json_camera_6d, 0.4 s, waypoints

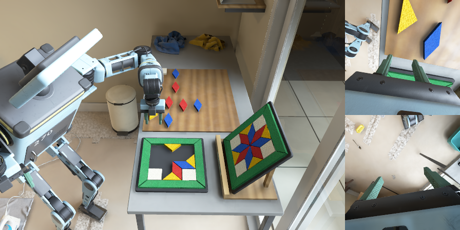R -479 241 834, 0 74 67, 67 -50 55, 110. L -91 31 1358, 0 75 66, 100 1 -1, 54. Base. Camera 988, 0 -74 -67
{"right": {"position": [-0.479, 0.241, 0.834], "rotation": [-0.745, -0.447, 0.495, 0.667, -0.499, 0.553], "gripper": 0.110}, "left": {"position": [-0.091, 0.031, 1.358], "rotation": [0.015, -0.664, 0.747, 1.000, 0.012, -0.010], "gripper": 0.054}, "base": [0.000, 0.000, 0.000]}

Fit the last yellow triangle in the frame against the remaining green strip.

{"right": {"position": [-0.479, 0.240, 0.834], "rotation": [-0.745, -0.447, 0.495, 0.667, -0.499, 0.554], "gripper": 0.110}, "left": {"position": [-0.097, -0.028, 1.437], "rotation": [0.016, -0.666, 0.746, 1.000, 0.013, -0.009], "gripper": 0.054}, "base": [0.000, 0.000, 0.000]}
